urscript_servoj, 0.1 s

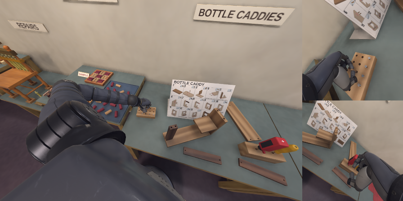R joints 52 88 -53 116 89 -52 -1, 468 -361 314, 0 1 -100, 88 48 1, 7, tips 18 31 106, 18 63 108, 7 44 74, -10 40 66, -21 39 59. L joints 15 72 -56 106 23 -31 56, 435 373 47, 0 0 -100, -100 9 0, 0, tips 18 -35 106, 19 -53 107, 6 -45 63, -10 -42 56, -22 -42 51. Torso joints 820. Base. Head 40 51. Camera 109 49 726, 48 41 -77, 64 -77 0
servoj([0.9107, 1.5310, -0.9308, 2.0294, 1.5525, -0.9127, -0.0116]) # right
rq_move(236) # right
set_thumb([0.018, 0.031, 0.106]) # right
set_index([0.018, 0.063, 0.108]) # right
set_middle([0.007, 0.044, 0.074]) # right
set_ring([-0.010, 0.040, 0.066]) # right
set_little([-0.021, 0.039, 0.059]) # right
servoj([0.2661, 1.2638, -0.9784, 1.8418, 0.4005, -0.5419, 0.9840]) # left
rq_move(255) # left
set_thumb([0.018, -0.035, 0.106]) # left
set_index([0.019, -0.053, 0.107]) # left
set_middle([0.006, -0.045, 0.063]) # left
set_ring([-0.010, -0.042, 0.056]) # left
set_little([-0.022, -0.042, 0.051]) # left
set_torso([0.820])
set_base([0.000, 0.000, 0.0000])
set_head([0.6993, 0.8861])

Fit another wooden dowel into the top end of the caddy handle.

set_index([0.018, 0.062, 0.108]) # right
set_middle([0.006, 0.044, 0.074]) # right
servoj([0.2945, 1.3088, -0.9833, 1.8908, 0.4613, -0.5487, 0.9402]) # left
rq_move(254) # left
set_thumb([0.019, -0.038, 0.104]) # left
set_index([0.019, -0.050, 0.105]) # left
set_middle([0.006, -0.044, 0.063]) # left
set_ring([-0.010, -0.043, 0.055]) # left
set_base([0.000, 0.000, -0.0005])
set_head([0.6970, 0.8867])
